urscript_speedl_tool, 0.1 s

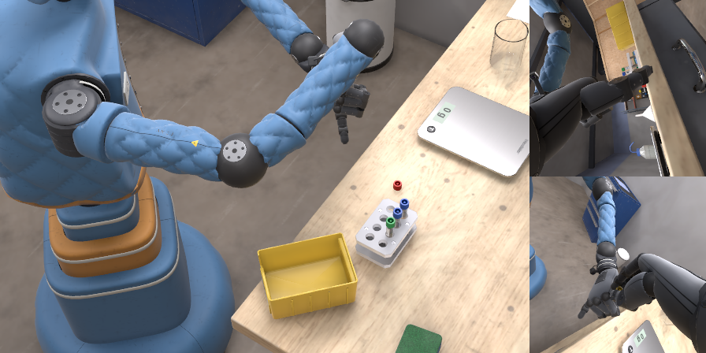R 71 1253 1238, 1 100 1, -9 -1 100, 3, tips 19 42 121, 25 59 125, 6 65 128, -14 43 56. L 133 1343 1221, 90 19 -39, 31 33 89, 0, tips 104 -55 75, 25 -45 55, 6 -42 50, -14 -44 55. Camera 1409, -6 78 62, 100 7 0

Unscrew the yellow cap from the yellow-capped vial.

speedl(in_tool([-0.002, -0.005, -0.002, -0.04, 0.02, -0.07]), a=5) # right
rq_move(255) # right
set_thumb([0.000, 0.000, 0.000]) # right
set_index([0.000, 0.000, 0.000]) # right
set_middle([0.000, 0.000, 0.000]) # right
set_ring([0.000, 0.000, 0.000]) # right
speedl(in_tool([0.003, -0.005, 0.001, 0.04, -0.02, 0.00]), a=5) # left
rq_move(255) # left
set_thumb([0.000, 0.000, 0.000]) # left
set_index([0.000, 0.000, 0.000]) # left
set_middle([0.000, 0.000, 0.000]) # left
set_ring([0.000, 0.000, 0.000]) # left
